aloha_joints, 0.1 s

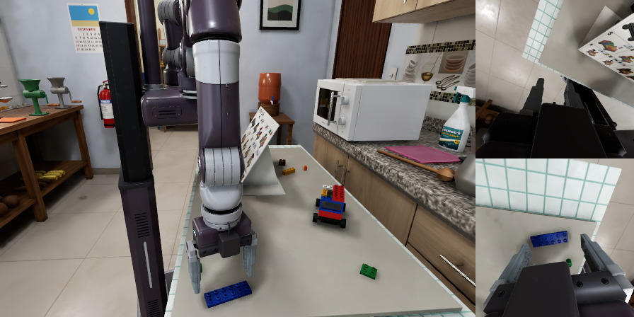R joints 100 58 19 93 1 9 -12, -3 -561 890, 0 -1 -100, -100 -2 0, 94. L joints 40 -5 33 119 0 33 -41, 267 363 1138, 0 0 -100, -2 -100 0, 40. Torso joints 865. Base. Camera -116 -920 1262, 34 87 -34, 93 -36 1
[0.701, -0.091, 0.581, 2.073, 0.004, 0.580, -0.720, 0.42, 1.742, 1.014, 0.336, 1.619, 0.015, 0.165, -0.208, 1.00, 0.865, 0.000, 0.000, 0.000]

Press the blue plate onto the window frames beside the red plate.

[0.700, -0.097, 0.581, 2.079, 0.004, 0.578, -0.719, 0.42, 1.744, 1.019, 0.334, 1.614, 0.016, 0.170, -0.210, 1.00, 0.865, 0.020, 0.021, -0.017]
